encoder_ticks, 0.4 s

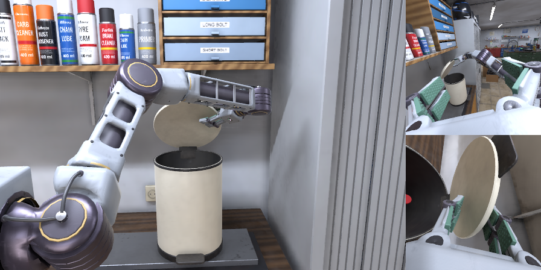R joints 130 6 119 72 113 96 19, 705 -519 533, 75 60 -28, 52 -28 81, 51. L joints 69 33 0 127 -73 78 27, 330 101 731, 18 -98 -8, -95 -19 23, 112. Torso joints 506. Camera -425 -439 709, 98 -5 -22, -5 -100 -1
3523,2113,3401,2864,3338,3141,2259,51,2828,2420,2045,3498,1223,2930,2358,112,506

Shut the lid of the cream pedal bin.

3570,2015,3375,3130,3354,3206,1972,48,2827,2420,2045,3498,1223,2930,2357,112,506
